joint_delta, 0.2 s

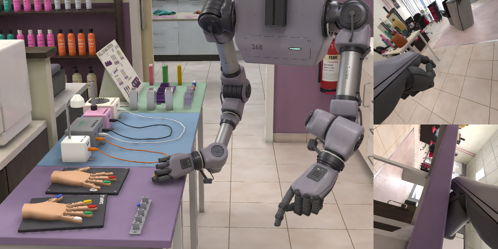R joints -36 -1 89 -113 -53 60, 247 -368 9, 9 -95 -28, 99 5 16, 10, tips 15 28 108, 22 62 110, 5 44 67, -12 41 60, -27 39 54. L joints 23 1 94 22 -79 -20, 598 211 125, 4 -12 -99, -91 42 -9, 0, tips 27 -83 88, 26 -110 121, 5 -41 64, -11 -37 59, -27 -37 55. Torso joints 498. Base. Camera 1790 492 739, -86 -41 -30, -42 91 -2

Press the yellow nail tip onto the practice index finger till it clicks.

R500499499499500501490t501503499i500497499m500500500r500500500l500500500 Lt500500500i500499500m500501500r500500500l500500500
